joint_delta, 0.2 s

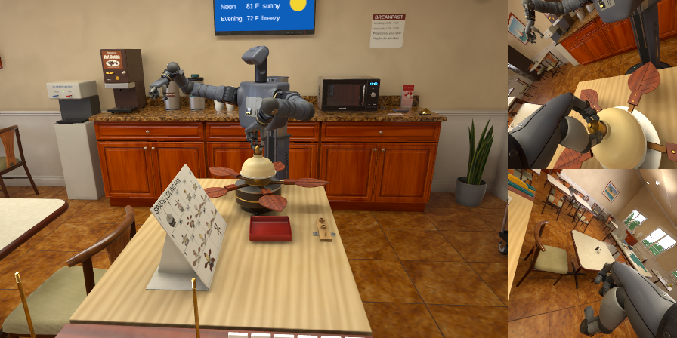R joints 113 77 -82 111 79 -77 35, 519 -369 1175, 17 0 -98, 98 1 17, 29, tips 16 16 107, 16 77 108, 6 44 74, -10 40 66, -22 39 59. L joints 87 50 -70 50 115 -110 -95, 558 396 1036, 0 0 -100, 26 97 0, 19, tips 16 -29 125, 24 -62 125, 6 -64 126, -10 -43 55, -22 -42 51. Torso joints 671. Base. Camera 1705 1344 1437, -72 -61 -32, -64 76 -1

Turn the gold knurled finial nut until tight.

R500500500500500500500501t500500500i500500500m500500499r500500500l500500500 L496513507520504526546502t500501500i499498500m500498500r500500500l500500500 B500500500
